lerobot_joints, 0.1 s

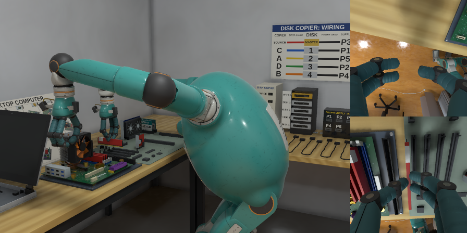R joints 109 41 -62 98 -89 101 8, 481 -24 91, -1 -1 -100, -31 -95 2, 0, tips 0 -9 145, 12 9 146, -12 9 146. L joints 138 111 -98 99 -74 100 -82, 426 486 195, 0 0 -100, -15 -99 0, 27, tips 0 23 129, 12 -21 130, -12 -22 130. Torso joints 378. Base. Camera -87 1540 500, 17 -97 -19, -98 -18 -1
{"right_j1.pos": 109.4, "right_j2.pos": 41.3, "right_j3.pos": -62.4, "right_j4.pos": 97.7, "right_j5.pos": -89.4, "right_j6.pos": 101.2, "right_j7.pos": 8.4, "right_grip.pos": 0, "right_thumb_x.pos": 0.0, "right_thumb_y.pos": -8.7, "right_thumb_z.pos": 144.8, "right_index_x.pos": 11.5, "right_index_y.pos": 8.8, "right_index_z.pos": 146.2, "right_middle_x.pos": -11.5, "right_middle_y.pos": 8.5, "right_middle_z.pos": 146.3, "left_j1.pos": 137.7, "left_j2.pos": 111.2, "left_j3.pos": -97.6, "left_j4.pos": 99.3, "left_j5.pos": -74.0, "left_j6.pos": 100.2, "left_j7.pos": -82.5, "left_grip.pos": 21, "left_thumb_x.pos": 0.0, "left_thumb_y.pos": 22.7, "left_thumb_z.pos": 129.3, "left_index_x.pos": 11.5, "left_index_y.pos": -21.3, "left_index_z.pos": 130.2, "left_middle_x.pos": -11.5, "left_middle_y.pos": -21.6, "left_middle_z.pos": 130.4, "t1.pos": 378.1, "forward.pos": 0.0, "left.pos": 0.0, "turn_left.pos": 0.0}

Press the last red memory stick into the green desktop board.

{"right_j1.pos": 113.4, "right_j2.pos": 31.8, "right_j3.pos": -64.0, "right_j4.pos": 86.3, "right_j5.pos": -91.1, "right_j6.pos": 100.9, "right_j7.pos": 7.1, "right_grip.pos": 0, "right_thumb_x.pos": 0.0, "right_thumb_y.pos": 9.2, "right_thumb_z.pos": 135.8, "right_index_x.pos": 11.5, "right_index_y.pos": -6.1, "right_index_z.pos": 139.3, "right_middle_x.pos": -11.5, "right_middle_y.pos": -5.9, "right_middle_z.pos": 139.1, "left_j1.pos": 137.7, "left_j2.pos": 111.2, "left_j3.pos": -97.6, "left_j4.pos": 99.2, "left_j5.pos": -73.9, "left_j6.pos": 100.2, "left_j7.pos": -82.5, "left_grip.pos": 22, "left_thumb_x.pos": 0.0, "left_thumb_y.pos": 22.6, "left_thumb_z.pos": 129.1, "left_index_x.pos": 11.5, "left_index_y.pos": -20.9, "left_index_z.pos": 130.1, "left_middle_x.pos": -11.5, "left_middle_y.pos": -21.2, "left_middle_z.pos": 130.3, "t1.pos": 378.1, "forward.pos": 0.0, "left.pos": 0.0, "turn_left.pos": 0.0}
